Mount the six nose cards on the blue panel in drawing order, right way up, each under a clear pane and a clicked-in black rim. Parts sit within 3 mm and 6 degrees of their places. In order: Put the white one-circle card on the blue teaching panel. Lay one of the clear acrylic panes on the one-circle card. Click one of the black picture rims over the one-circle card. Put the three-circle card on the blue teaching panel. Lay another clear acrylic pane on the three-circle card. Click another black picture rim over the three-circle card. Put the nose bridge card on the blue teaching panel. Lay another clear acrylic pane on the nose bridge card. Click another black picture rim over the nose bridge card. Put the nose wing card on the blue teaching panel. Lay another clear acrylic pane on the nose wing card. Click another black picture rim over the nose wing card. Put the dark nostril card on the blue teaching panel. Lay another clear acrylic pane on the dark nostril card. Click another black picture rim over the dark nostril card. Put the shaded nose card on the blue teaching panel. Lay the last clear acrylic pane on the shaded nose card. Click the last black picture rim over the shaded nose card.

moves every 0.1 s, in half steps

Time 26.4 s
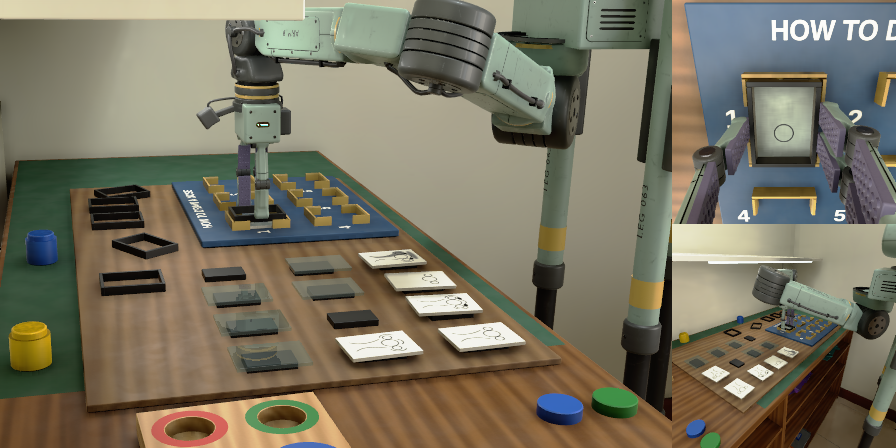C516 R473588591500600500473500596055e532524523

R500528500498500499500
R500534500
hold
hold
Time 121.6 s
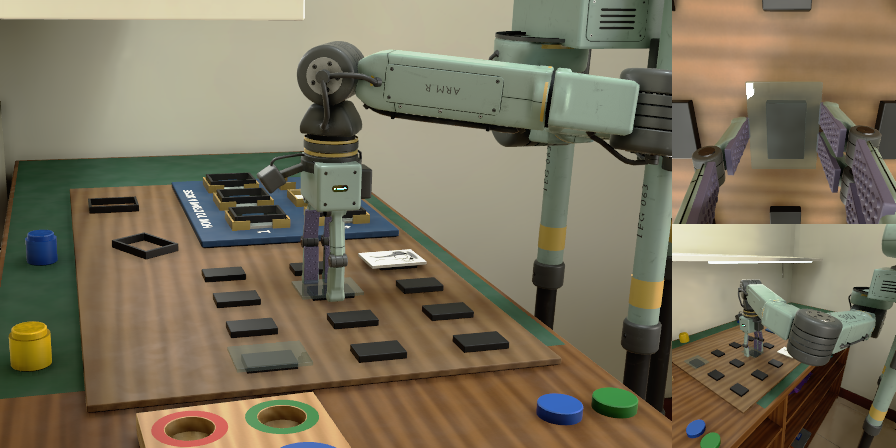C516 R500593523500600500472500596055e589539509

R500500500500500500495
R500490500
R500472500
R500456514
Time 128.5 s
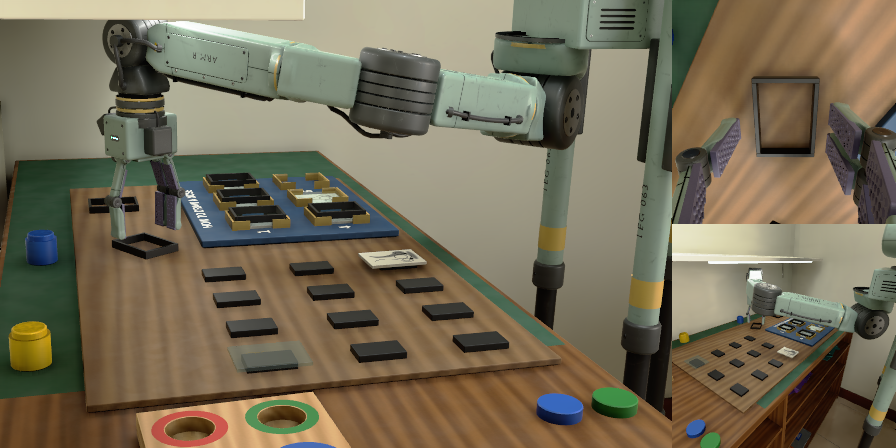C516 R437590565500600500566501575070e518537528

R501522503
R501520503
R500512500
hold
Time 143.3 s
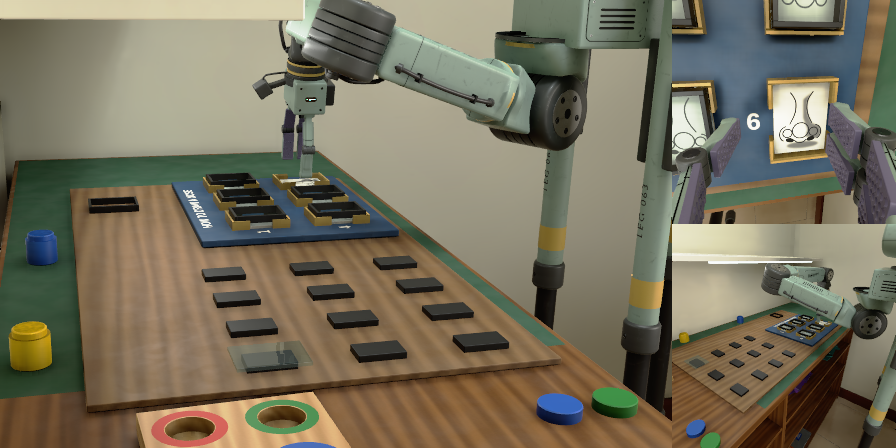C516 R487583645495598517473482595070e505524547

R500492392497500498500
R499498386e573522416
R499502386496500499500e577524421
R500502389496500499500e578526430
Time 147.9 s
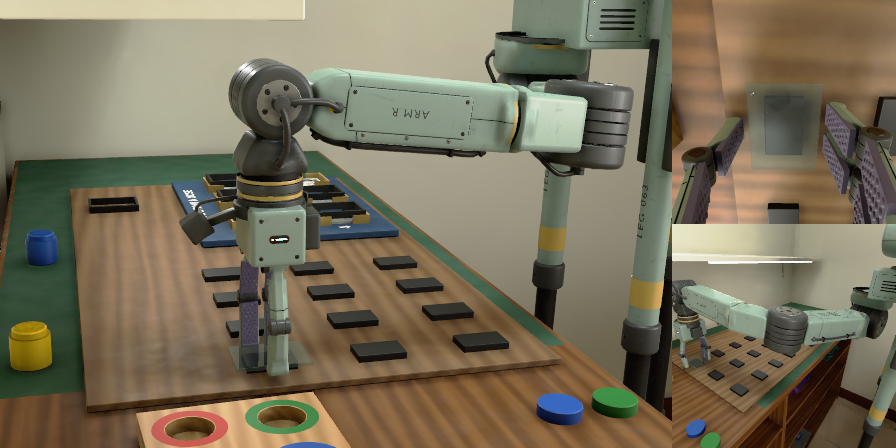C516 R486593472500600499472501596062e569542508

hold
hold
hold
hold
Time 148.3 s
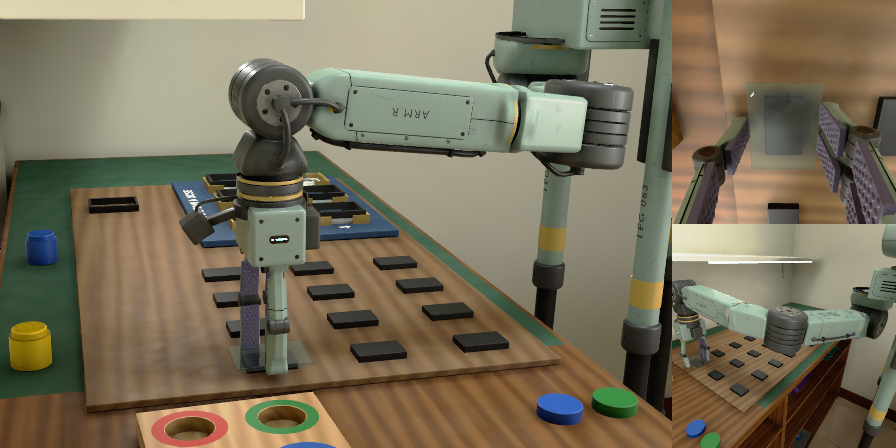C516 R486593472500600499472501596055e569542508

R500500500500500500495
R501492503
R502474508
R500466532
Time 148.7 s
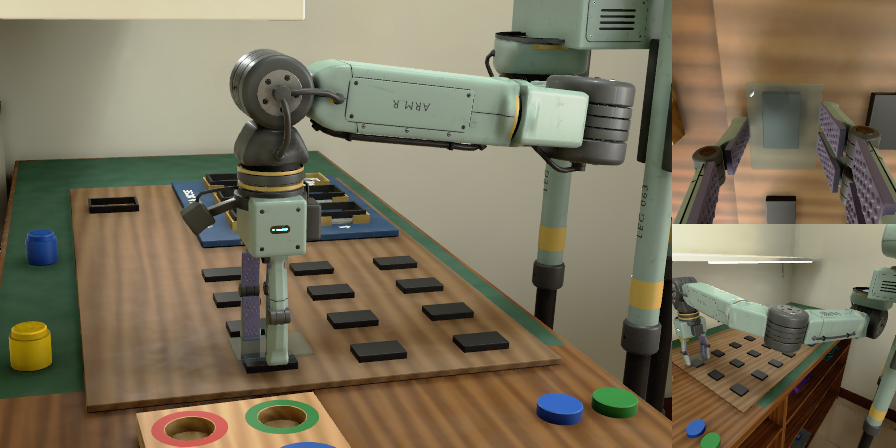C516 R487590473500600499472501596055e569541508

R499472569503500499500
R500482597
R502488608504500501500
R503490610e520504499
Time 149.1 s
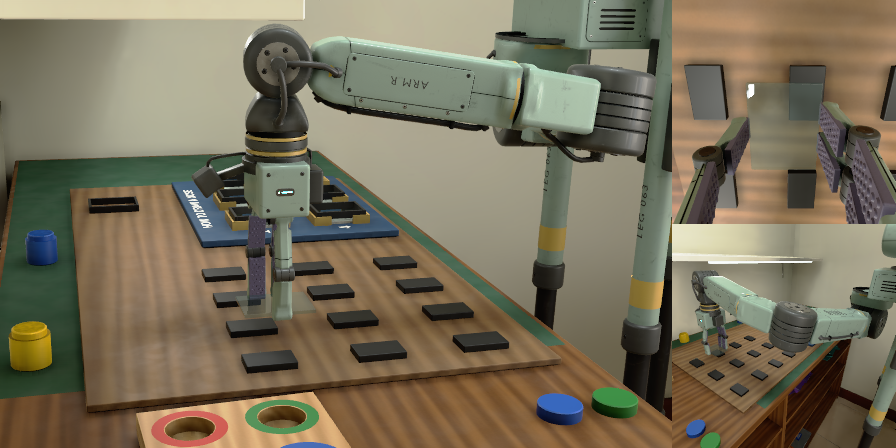C516 R487586493500600500472500596055e574539508

R502492612504500501500
R500494615504500501500
R499492613507500500500
R501492614
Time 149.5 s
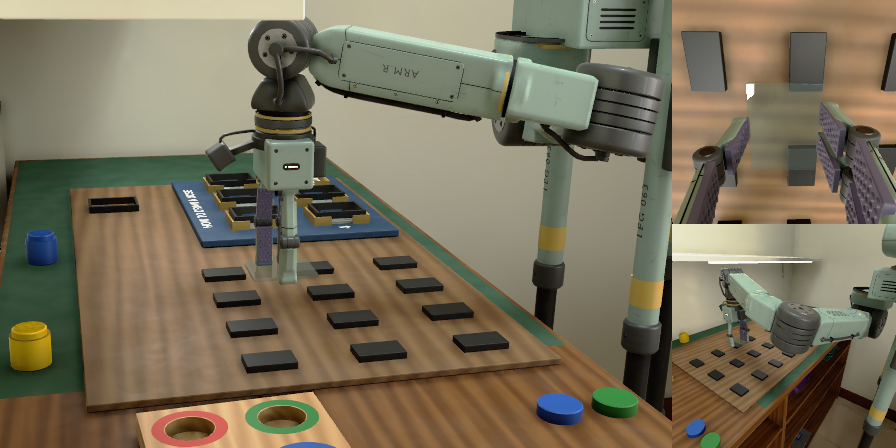C516 R487585517499600503472497596055e576539508

R500492611504500501500
R500492611504500501500
R500492611504500501500
R501494614504500501500
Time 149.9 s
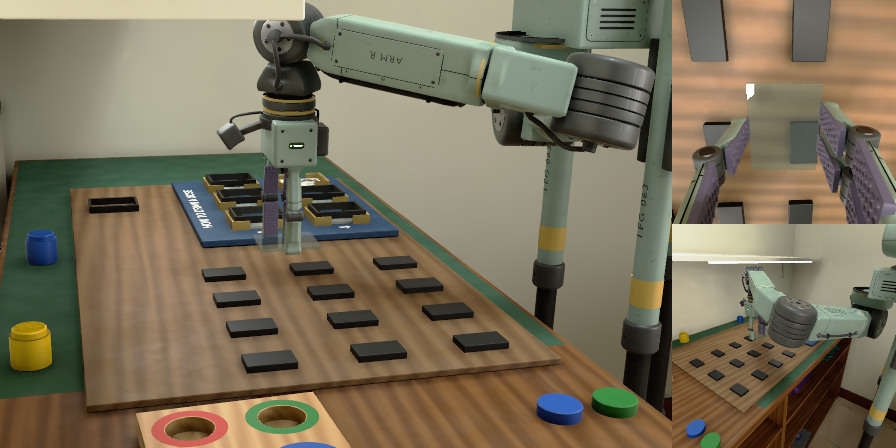C516 R487583540499600505472495596055e573536509

R500494615506500502500
R500496611
R500498611504502501500
R501500614504502501500e441494509
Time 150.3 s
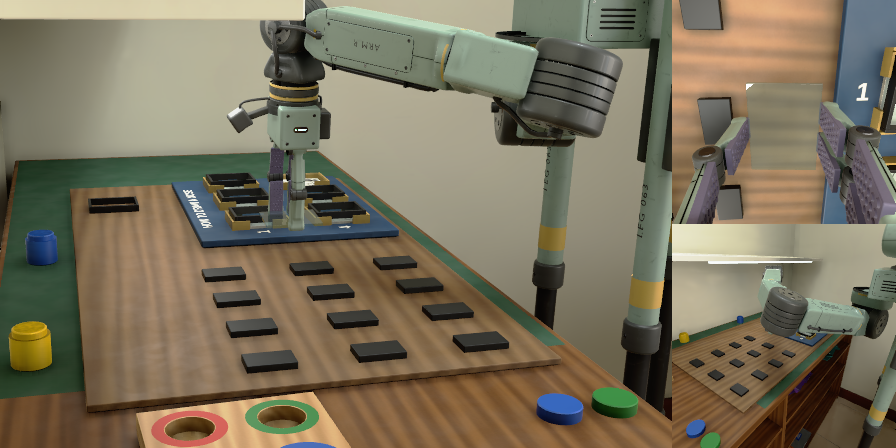C516 R487583564498600507473493596055e564533510

R500500611504500501500
R500500611504500501500
R501498614504500501500
R502500612504500501500
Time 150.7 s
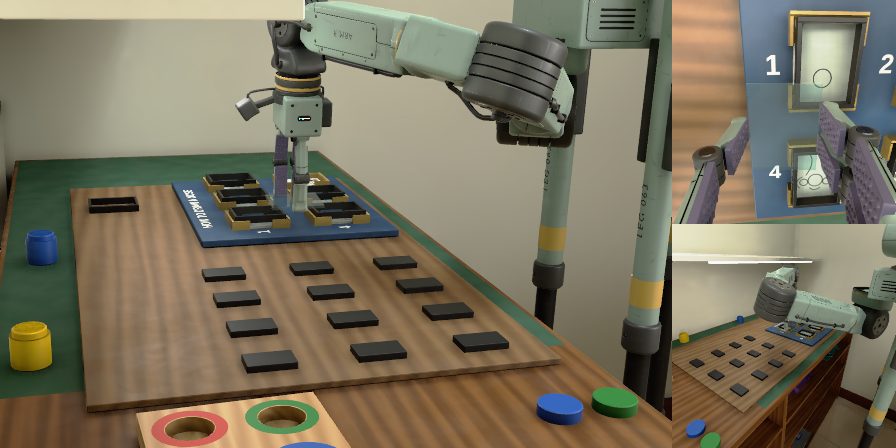C516 R487582588497600509472490596055e550530513

R500500611506500502500
R500500611
R501500614504500501500
R500500611504500501500
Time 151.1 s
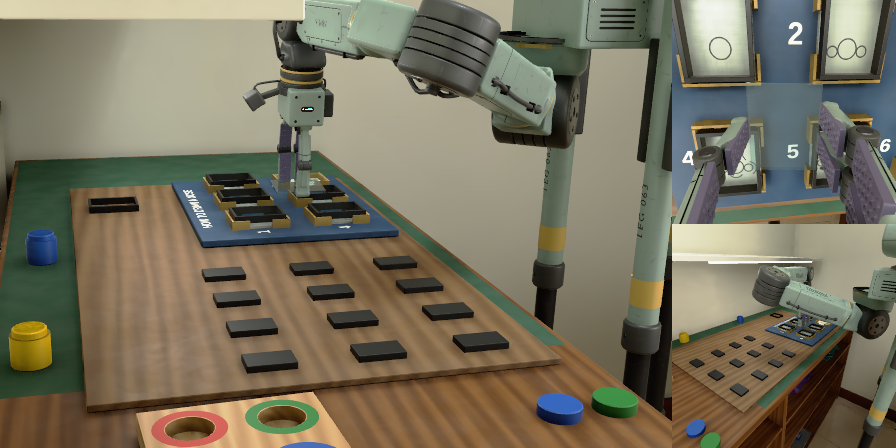C516 R487583611497599512473488595055e533524522

R501498614e415482561
R500498611503500502500e418486568
R499500613505500503500e415504573
R499502610e417520574
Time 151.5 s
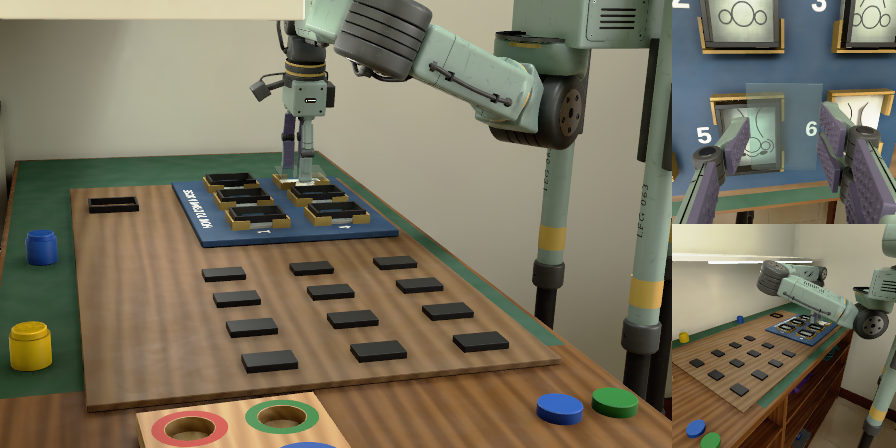C516 R487583635496599514473486595055e515521537

R500506608504500501500e424514581
R502512590e445502571
R502516569
R500514539
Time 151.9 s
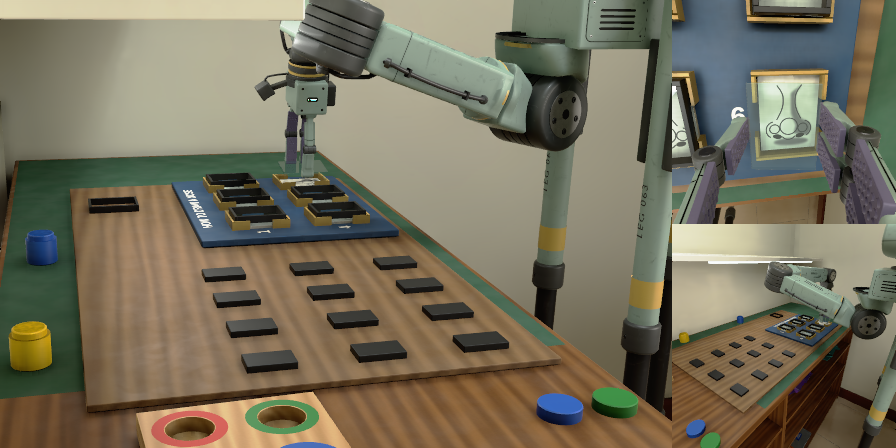C516 R488585652496599515473485595055e502523553

hold
R499502502502500501500
hold
hold
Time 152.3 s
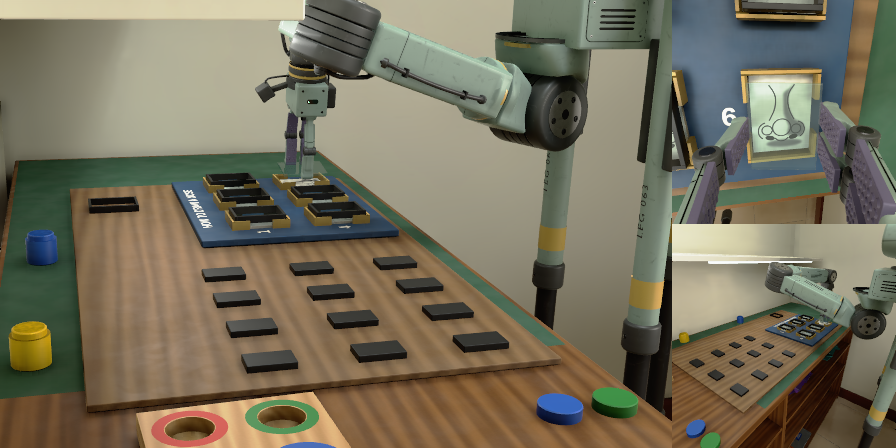C516 R488586653496599516473484595055e501523554

R497504501
R496508499
R496514499
R498518499
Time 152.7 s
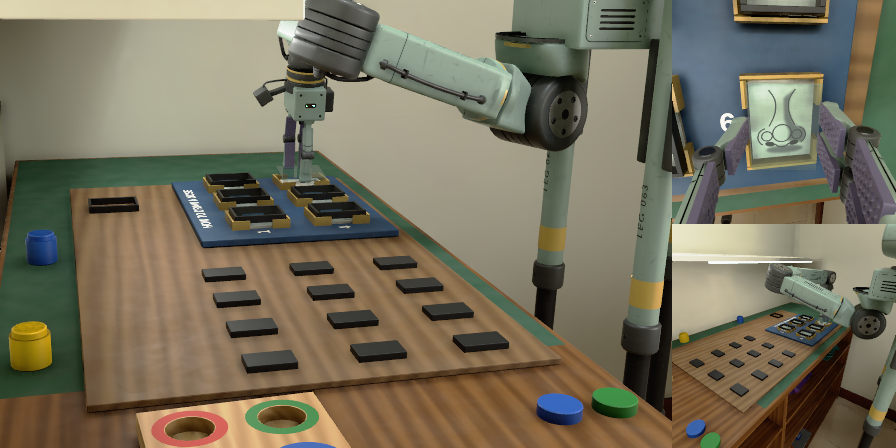C516 R487588653496599515473484595055e500524554

R500516500
R500510500
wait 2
R500500500
hold
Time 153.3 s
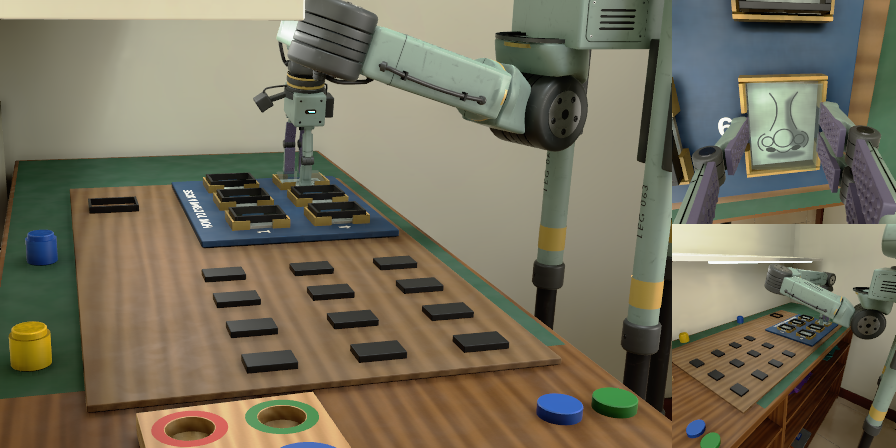C516 R487590653496599515473484595055e500525554

R500500500500500500515
hold
hold
hold
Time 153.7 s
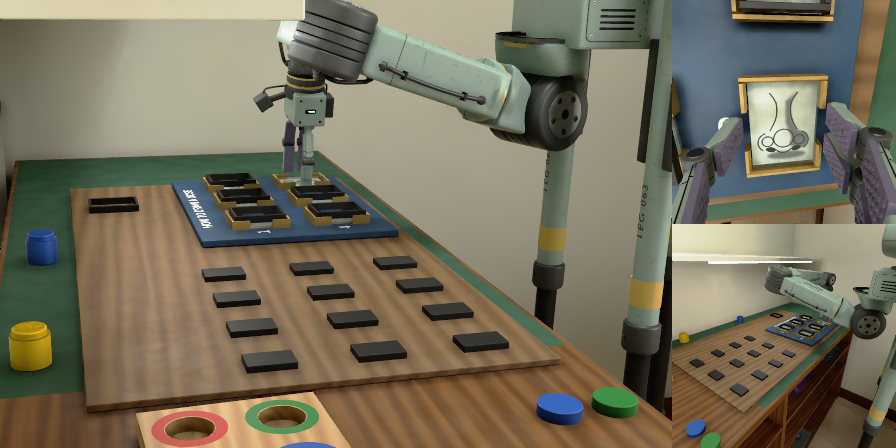C516 R487590653496599515473484595070e500525554

hold
hold
R500498500
R498482499
R491466496
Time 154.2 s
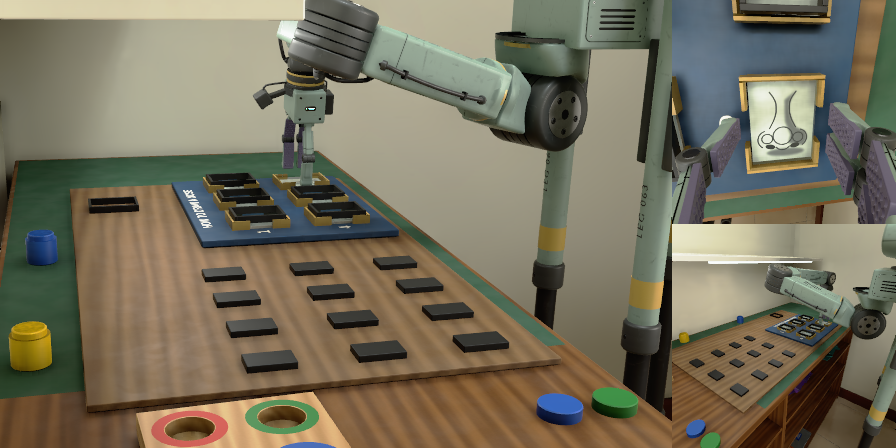C516 R487587653496599516473484595070e500524554

R462464482498500499500
R433474467497500498500
R411486457494500498500
R405496455494500498500
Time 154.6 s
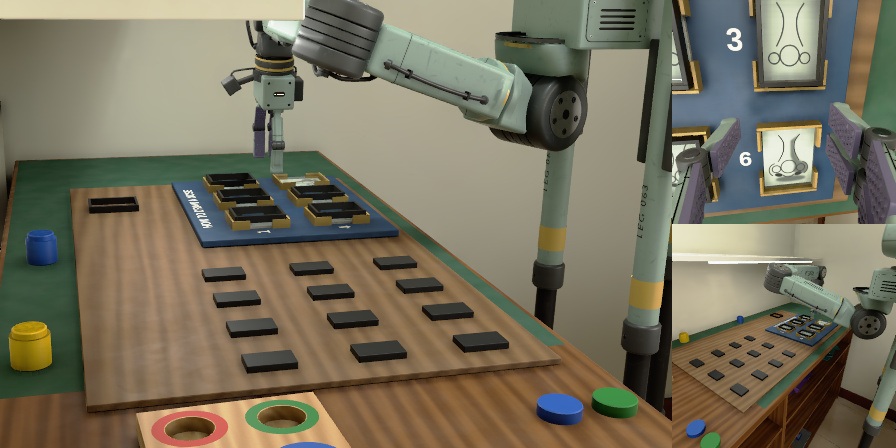C516 R472583646497599513473487595070e502523552

R405504455494500498500
R404508453493500500500
R406512454493500500500
R405514455493500500500e484518516
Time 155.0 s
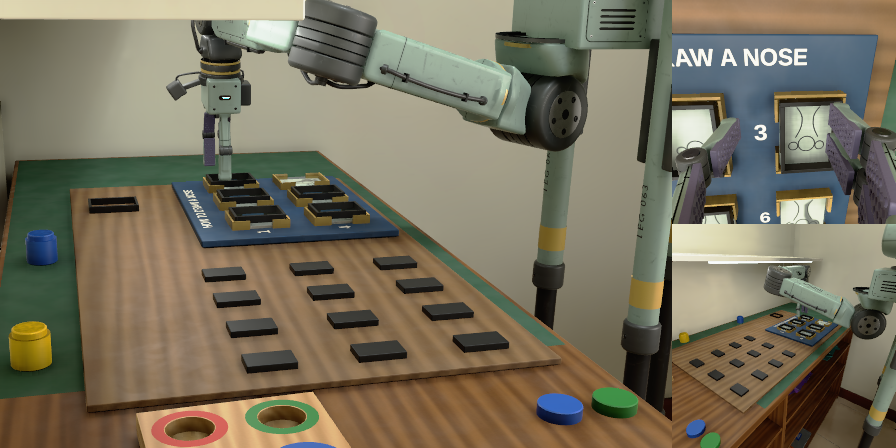C516 R452584636499600508472492596070e500526553

R405514455493500500500e481520521
R403512454493500500500
R405514455493500500500
R406520456493500500500
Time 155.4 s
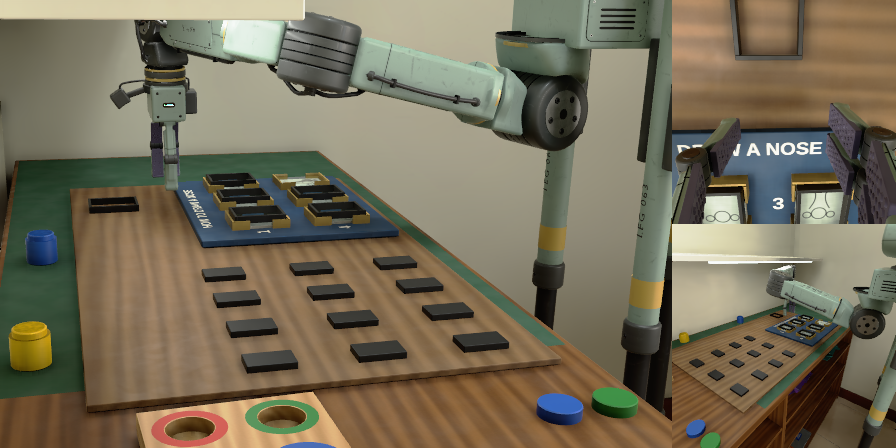C516 R432587626500600504472497596070e496530559

R408518458493500500500
R414510459
R430504468496500502500
R451502477
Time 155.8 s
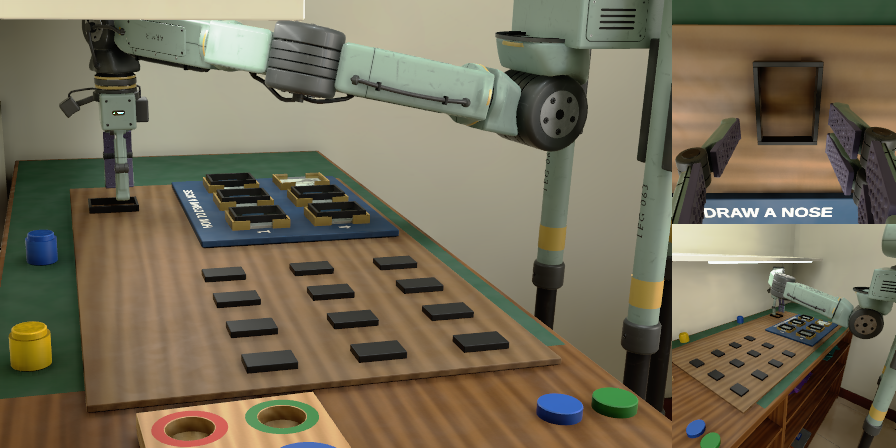C516 R416589618501600501472500596070e491533567

R474502492
R489500498
R499500502
hold
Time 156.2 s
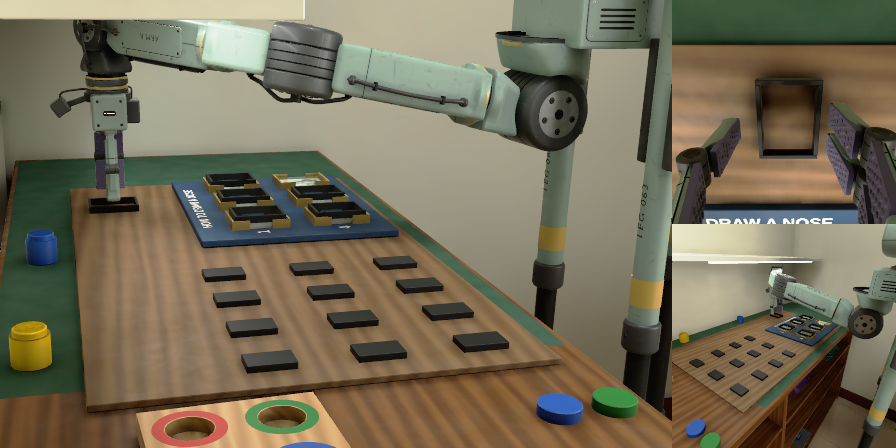C516 R414589618500600500472500596070e490534570

hold
R499508504
R500516507499498502500
R500520507
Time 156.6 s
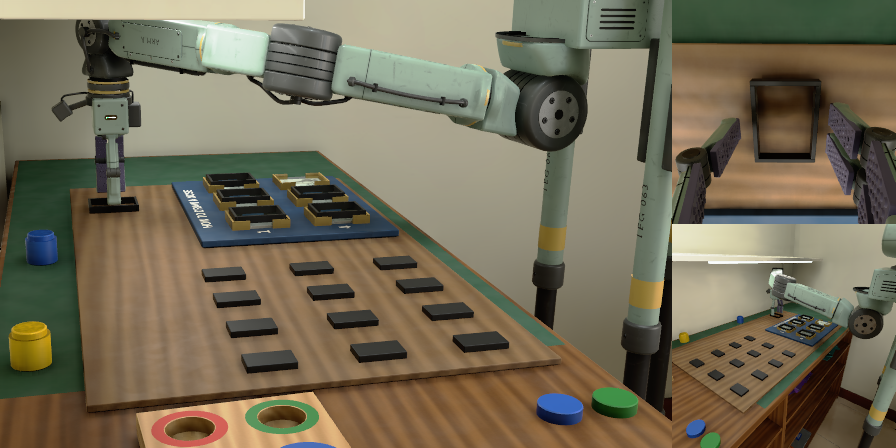C516 R414592619500600500472500596070e490535570

R501516503
R500510500
hold
hold
hold
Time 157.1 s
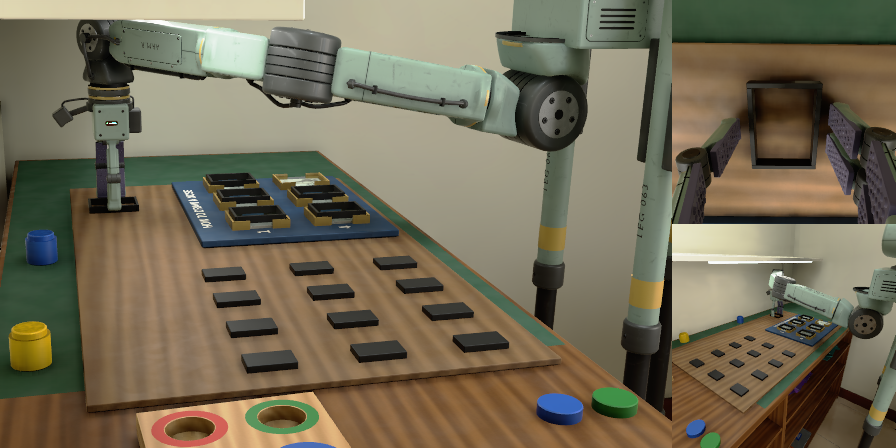C516 R414593619500600500472500596070e490535570

R500500500500500500476
hold
hold
hold
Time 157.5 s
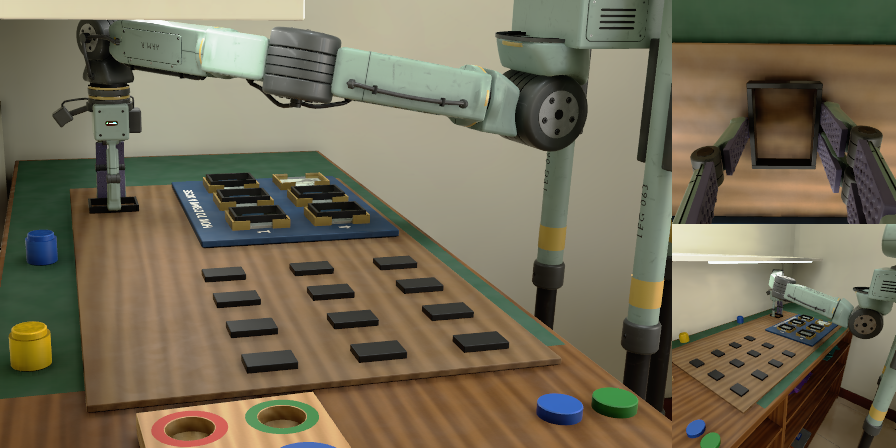C516 R414593619500600500472500596056e490536570

hold
hold
hold
hold
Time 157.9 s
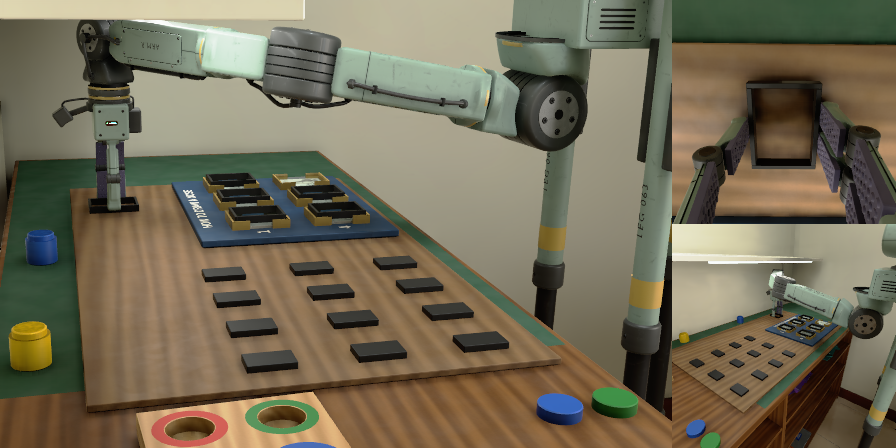C516 R414593619500600500472500596055e490535570

hold
hold
R502490501
R505474503
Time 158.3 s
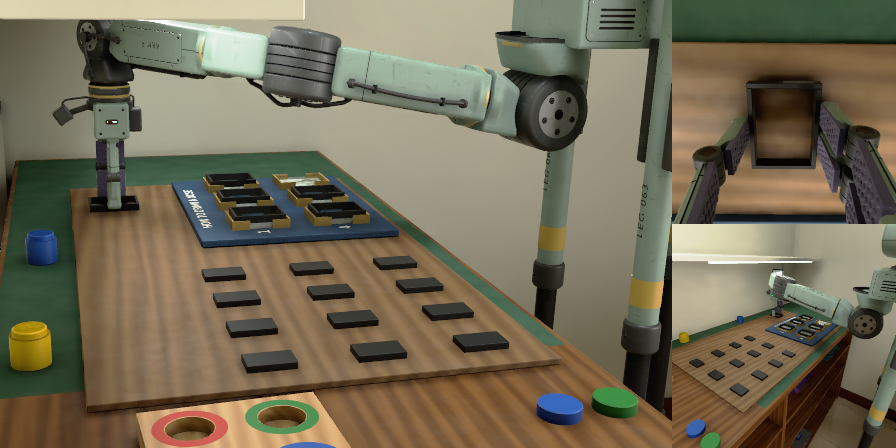C516 R414592619500600500472500596055e490535570

R524466511501500498500
R555472525
R581480537
R592482542
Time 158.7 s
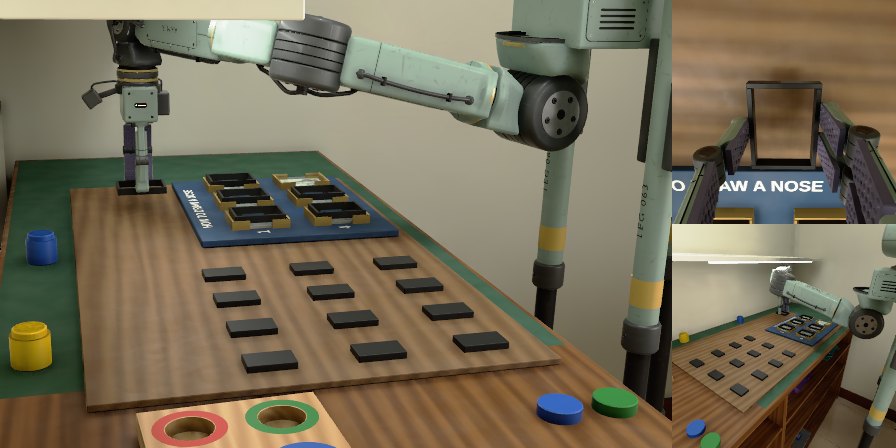C516 R426587625499600500472500596055e493531565

R594484544
R595486545
R594490546
R594494546
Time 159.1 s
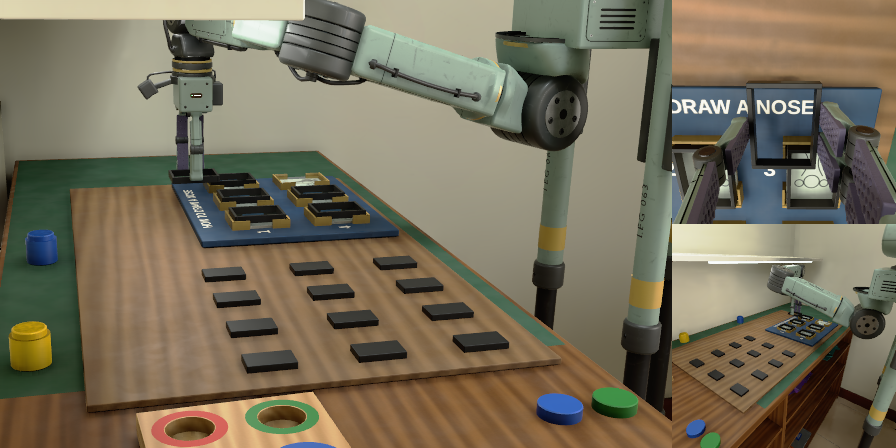C516 R446584634499600500472500596055e497526559

R594494546
R597492546e506488499
R595492545
R597494546
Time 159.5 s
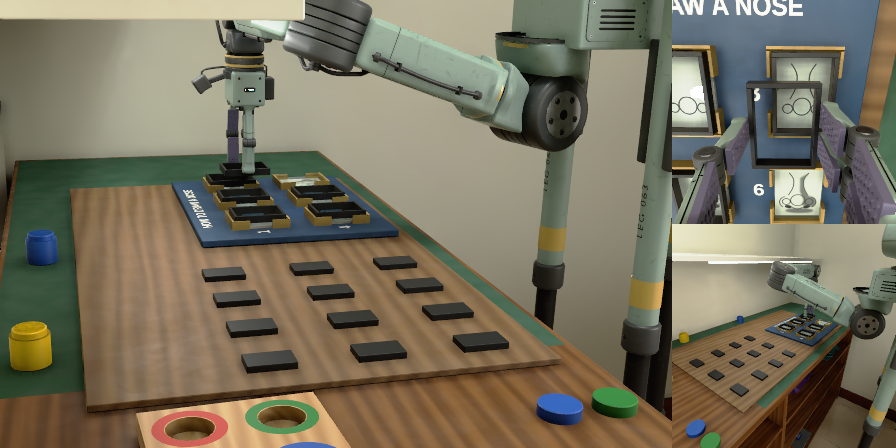C516 R466583644500600500472500596055e498522559

R595498545e497488515
R592504545e483518518
R578510538e481528518
R558516529e486518517
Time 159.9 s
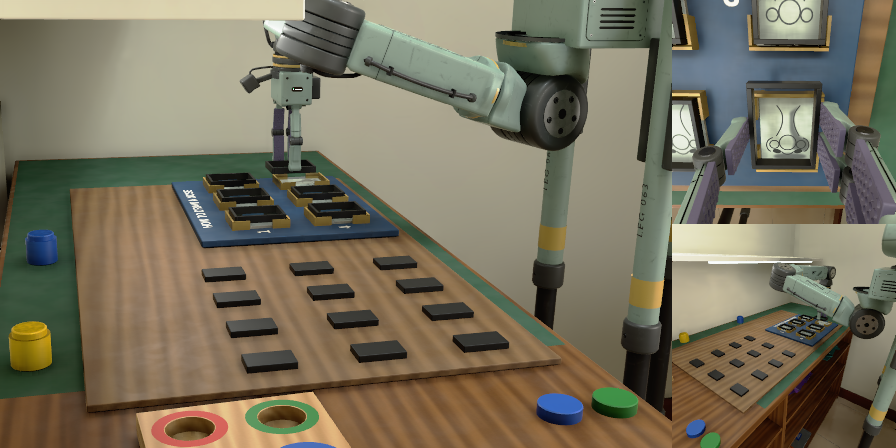C516 R484584652500600500472500596055e496524562

R535512516
R513506506500502500500
hold
R500500500
hold
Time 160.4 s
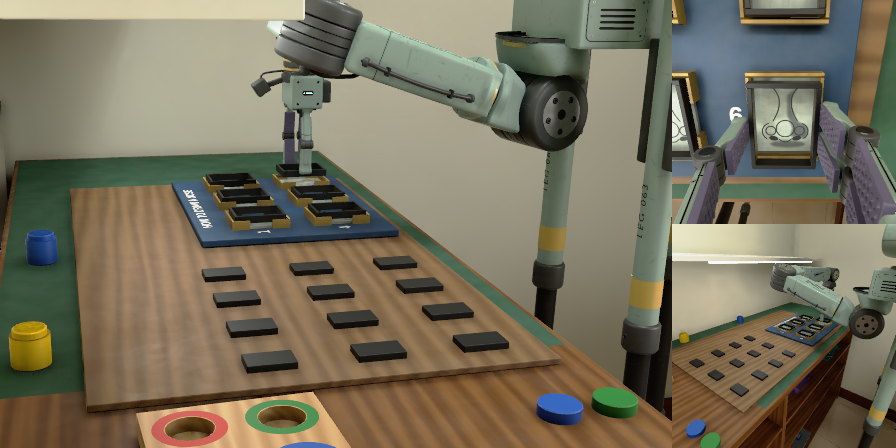C516 R487585654500600500472500596055e495524564

R500502500
R497506501
R499510502
R500512500
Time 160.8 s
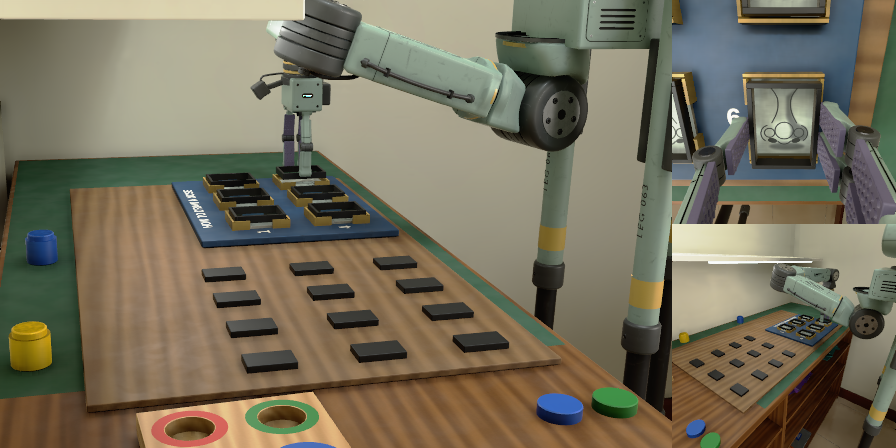C516 R487587654500600500472500596055e495524564

R500514500
R500516500
R500518500
R500526500
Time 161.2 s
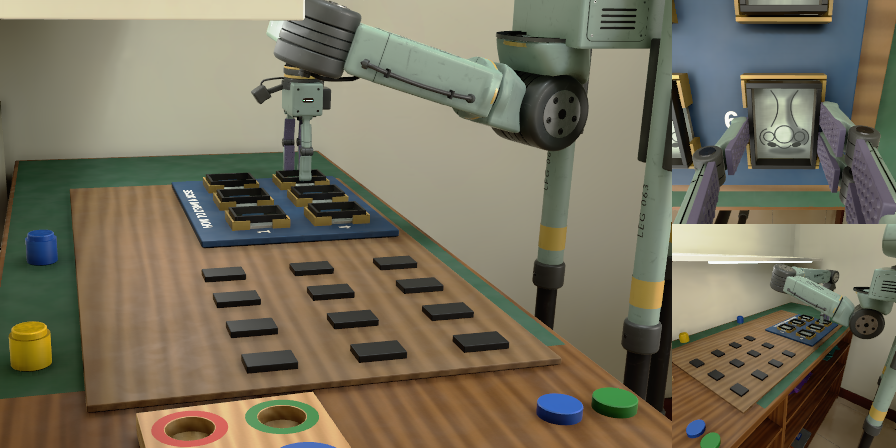C516 R487588654499600500472500596055e495525564

R500530500499500497500
R500530500
hold
hold
R500512500
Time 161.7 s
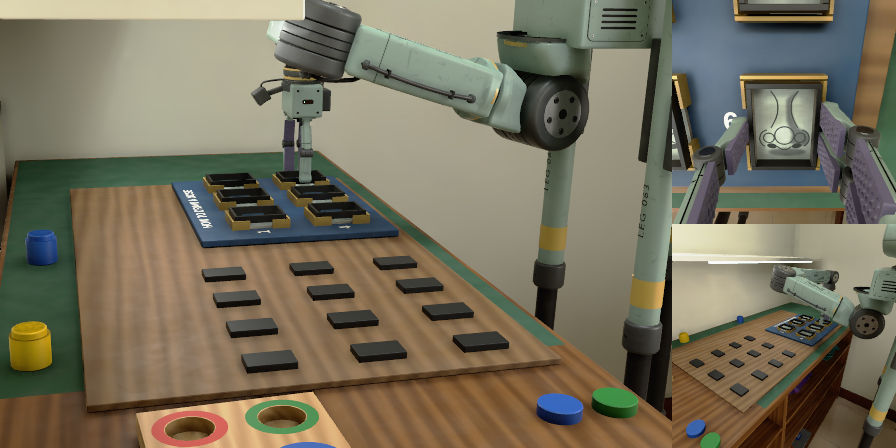C516 R487589654500600500472500596055e495526564

R500498500
R500494500
hold
hold
R500494500499500497531
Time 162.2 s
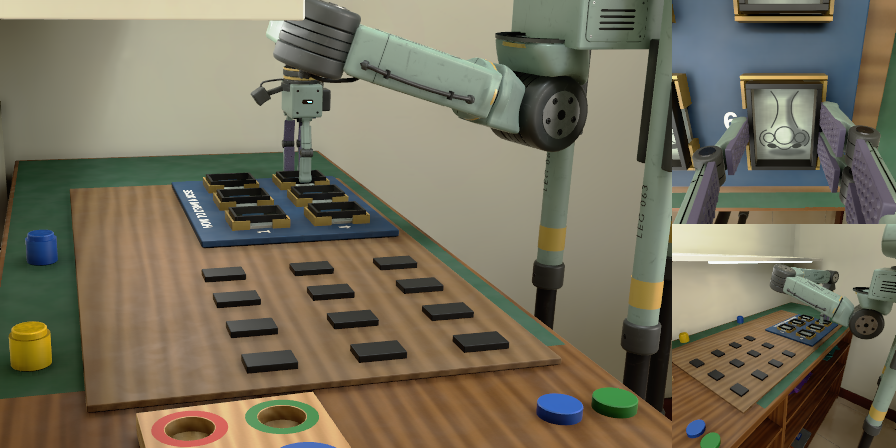C516 R487589654500600500472499596055e495525564

hold
hold
hold
hold
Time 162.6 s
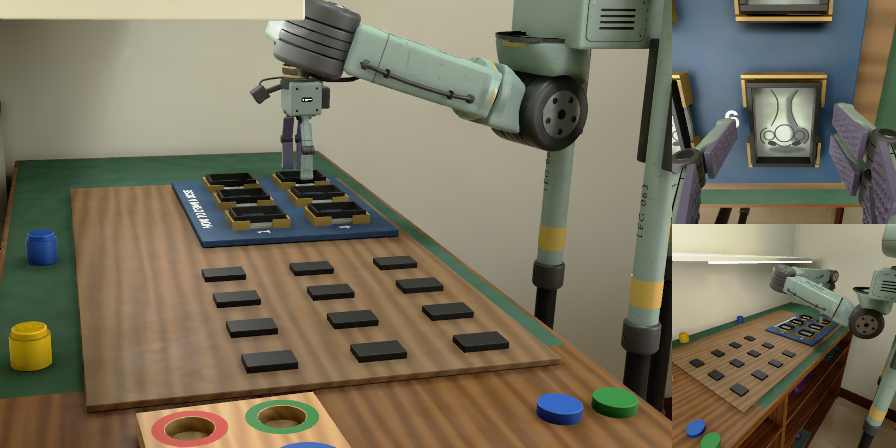C516 R487588654501600500472500596080e495525564

hold
hold
hold
R500490500
R500472500
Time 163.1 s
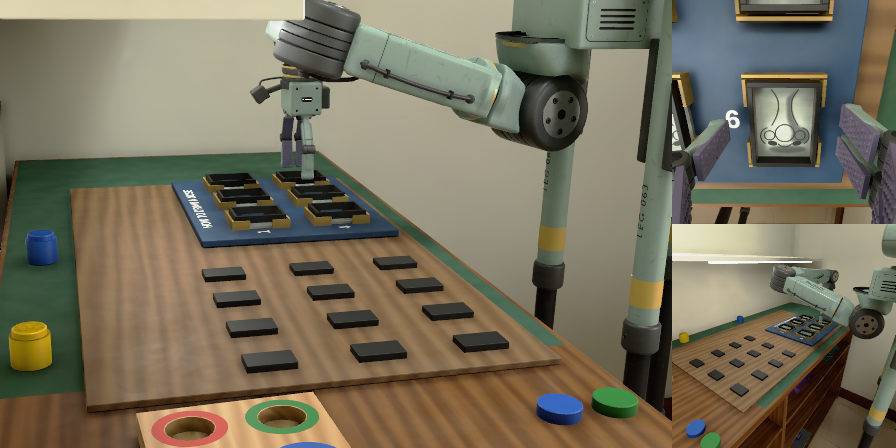C516 R487587654501600500472500596086e495525564

R505446503
R516422506
R532408510e512458515
R550408515497500501500e508462520
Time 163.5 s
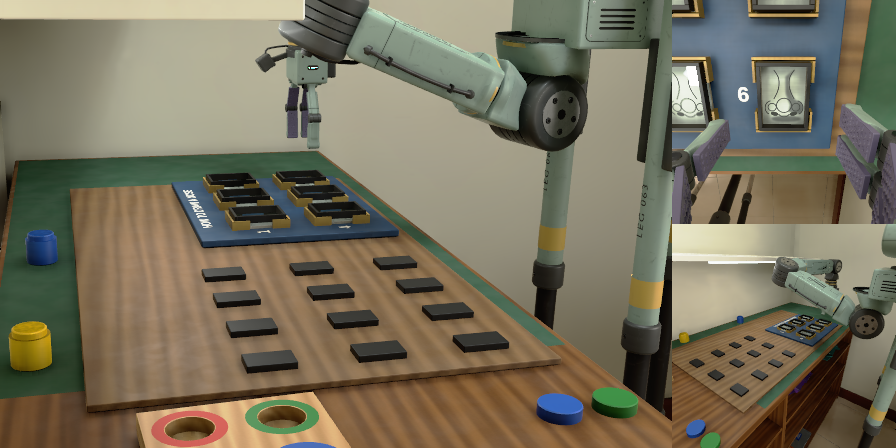C516 R490572655501600500472500596086e497518565

R560418519e495484528
R563418521e496484531
R554432517e502476526
R543446512
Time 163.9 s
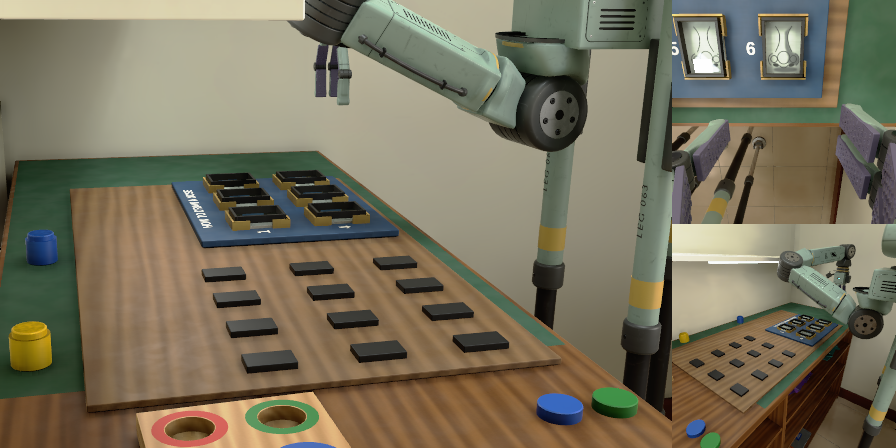C516 R502555659500600500472500596086e497513571

R526468508
R509488504
R502498501
hold
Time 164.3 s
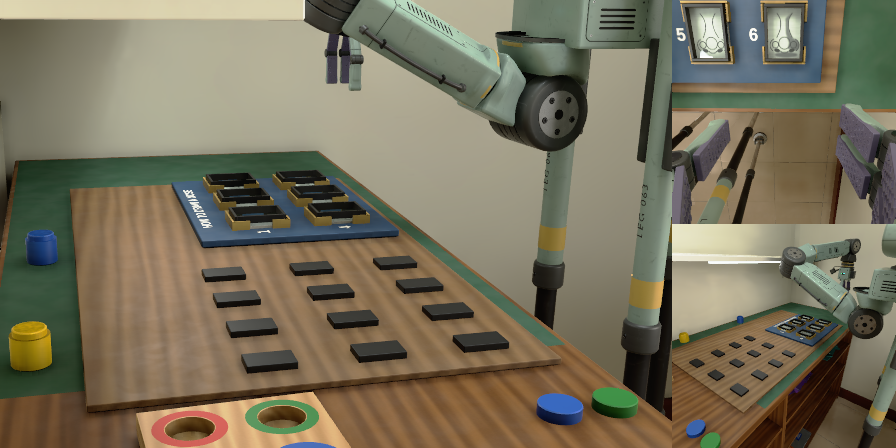C516 R506551660501600499472501596086e498510572

hold
hold
hold
hold
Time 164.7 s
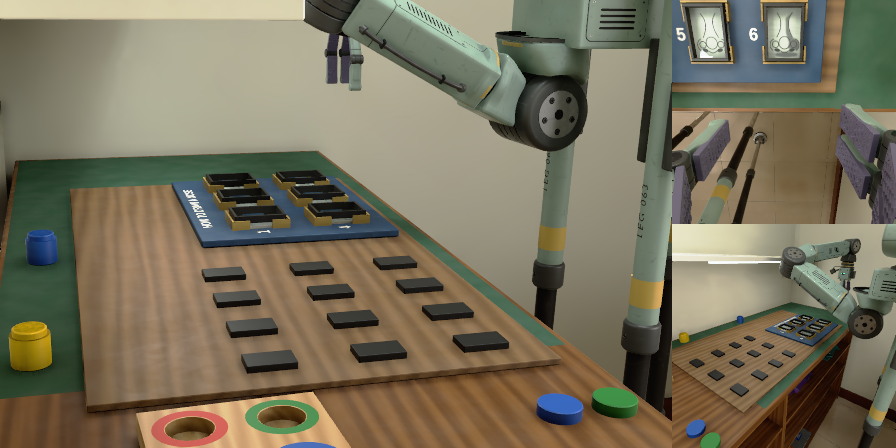C516 R506551660501600499472501596086e498510572

hold
hold
hold
hold
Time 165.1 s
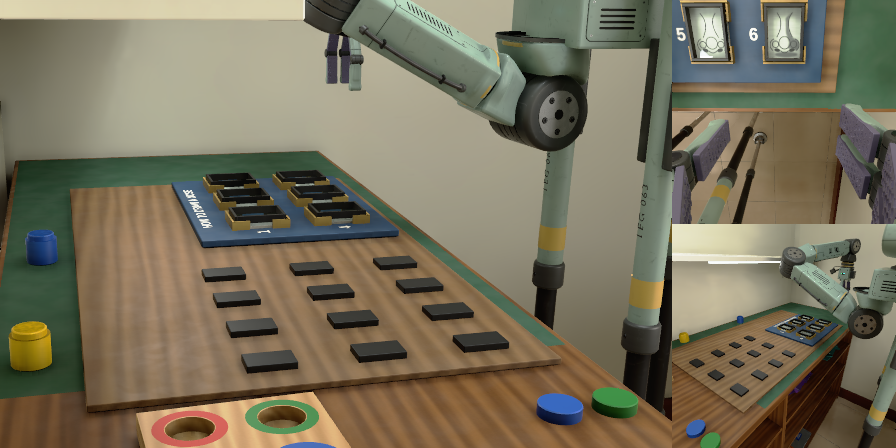C516 R506551660501600499472501596086e498510572

done
